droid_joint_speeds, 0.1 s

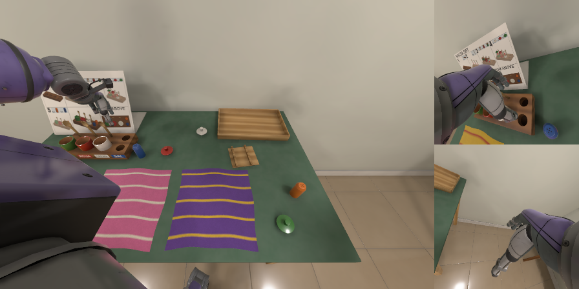R joints 79 90 -41 106 -96 71 -163, 458 -440 313, 0 0 -100, 100 0 0, 96, tips 15 -12 123, 21 106 124, 4 106 125, -13 107 122. L joints 49 112 -54 104 63 -48 81, 342 621 187, 0 0 -100, -49 -87 0, 64, tips 15 -7 124, 24 -86 126, 7 -86 125, -10 -41 66. Torso joints 469. Base. Head 28 48. Camera 137 37 536, 59 31 -74, 47 -88 0

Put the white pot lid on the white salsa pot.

[-0.01, -0.01, -0.01, -0.01, 0.00, -0.01, -0.01, 0.00, 0.000, 0.000, 0.000, 0.000, 0.000, 0.000, 0.000, 0.000, 0.000, 0.000, 0.000, 0.000, -0.09, -0.52, 0.46, 0.08, -0.30, -0.40, -0.11, 0.34, 0.000, 0.000, 0.000, 0.000, 0.000, 0.000, 0.000, 0.000, 0.000, 0.000, 0.000, 0.000, 0.002, 0.000, 0.000, 0.00, 0.00, 0.00]
